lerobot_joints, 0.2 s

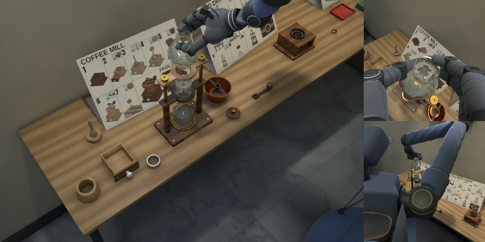R joints 123 25 -120 110 -69 -30 -102, 920 -125 1238, 78 -14 -61, -3 -98 19, 39, tips 0 -32 176, 15 22 175, -15 37 178. Torso joints 753. Base. Camera 706 772 2059, 14 -58 -81, -97 -24 0
{"j1.pos": 123.3, "j2.pos": 25.4, "j3.pos": -119.6, "j4.pos": 110.3, "j5.pos": -68.6, "j6.pos": -29.9, "j7.pos": -101.6, "grip.pos": 25, "thumb_x.pos": 0.0, "thumb_y.pos": -31.7, "thumb_z.pos": 175.8, "index_x.pos": 15.2, "index_y.pos": 22.3, "index_z.pos": 175.3, "middle_x.pos": -15.2, "middle_y.pos": 36.9, "middle_z.pos": 178.3, "t1.pos": 753.3, "forward.pos": 0.0, "left.pos": 0.0, "turn_left.pos": 0.0}

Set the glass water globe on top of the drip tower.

{"j1.pos": 122.4, "j2.pos": 25.4, "j3.pos": -120.0, "j4.pos": 110.3, "j5.pos": -67.9, "j6.pos": -31.1, "j7.pos": -101.7, "grip.pos": 16, "thumb_x.pos": 0.0, "thumb_y.pos": -20.7, "thumb_z.pos": 173.8, "index_x.pos": 15.2, "index_y.pos": 21.3, "index_z.pos": 175.3, "middle_x.pos": -15.2, "middle_y.pos": 17.9, "middle_z.pos": 173.3, "t1.pos": 753.5, "forward.pos": 0.2, "left.pos": 0.1, "turn_left.pos": 0.0}
